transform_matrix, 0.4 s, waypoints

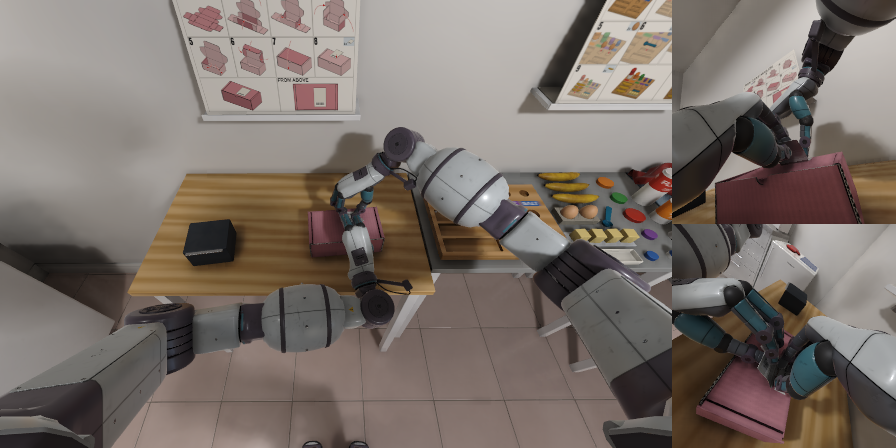R 666 -45 94, 0 5 -100, -9 99 5, 14, tips 22 41 153, 30 75 155, 6 76 154. L 617 -49 106, 92 11 -39, -34 -31 -89, 0, tips 22 -53 152, 30 -70 154, 6 -70 153. Base. Head 0 52. Camera 131 0 718, 62 0 -79, 0 -100 0
right matrix: -0.996 -0.091 0.002 0.666 -0.091 0.995 0.051 -0.045 -0.007 0.050 -0.999 0.094; gripper: 0.014; thumb: 0.022 0.041 0.153; index: 0.030 0.075 0.155; middle: 0.006 0.076 0.154
left matrix: 0.219 -0.337 0.916 0.617 -0.944 -0.312 0.111 -0.049 0.248 -0.888 -0.386 0.106; gripper: 0.000; thumb: 0.022 -0.053 0.152; index: 0.030 -0.070 0.154; middle: 0.006 -0.070 0.153
base: 0.000 0.000 0.000
head: 0.000 0.907

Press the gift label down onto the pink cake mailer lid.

right matrix: -0.996 -0.093 0.001 0.666 -0.092 0.994 0.056 -0.045 -0.006 0.056 -0.998 0.088; gripper: 0.017; thumb: 0.020 0.038 0.154; index: 0.030 0.076 0.155; middle: 0.006 0.075 0.154
left matrix: 0.219 -0.337 0.916 0.618 -0.944 -0.312 0.111 -0.049 0.248 -0.888 -0.386 0.106; gripper: 0.022; thumb: 0.022 -0.035 0.152; index: 0.030 -0.078 0.154; middle: 0.006 -0.081 0.154
head: -0.002 0.908
